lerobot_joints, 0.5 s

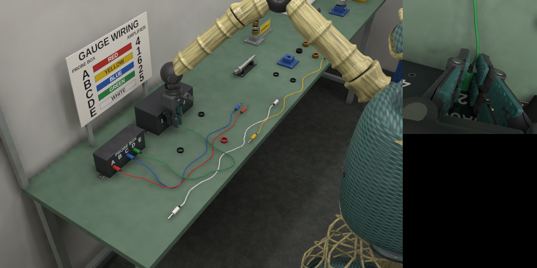R joints 130 18 14 88 -30 -48 40, 841 -281 52, 0 0 -100, 39 92 0, 12. Torso joints 589. Base. Camera 454 1111 1226, 15 -74 -65, -98 -19 0
{"j1.pos": 130.2, "j2.pos": 17.8, "j3.pos": 13.9, "j4.pos": 87.5, "j5.pos": -30.3, "j6.pos": -48.3, "j7.pos": 39.8, "grip.pos": 11, "t1.pos": 589.0, "forward.pos": 0.0, "left.pos": 0.0, "turn_left.pos": 0.0}

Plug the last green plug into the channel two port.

{"j1.pos": 130.4, "j2.pos": 17.6, "j3.pos": 13.7, "j4.pos": 87.9, "j5.pos": -30.4, "j6.pos": -47.9, "j7.pos": 40.0, "grip.pos": 23, "t1.pos": 589.0, "forward.pos": -0.1, "left.pos": 0.0, "turn_left.pos": 0.0}
